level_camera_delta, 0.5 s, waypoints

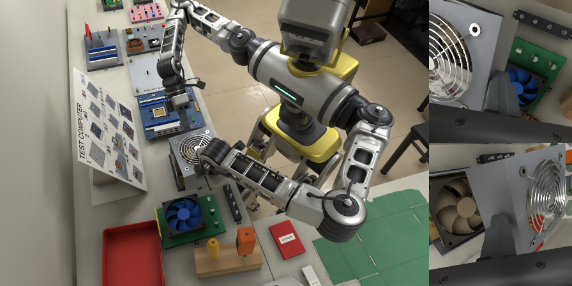R -90 799 652, 27 71 -65, 27 -70 -66, 0. L -24 798 487, -13 94 30, 36 33 -87, 0. Base. Camera 996, 0 80 60, 100 1 0

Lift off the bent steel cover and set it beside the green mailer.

R572494428499486500500 L589495444502486501500 B500500500
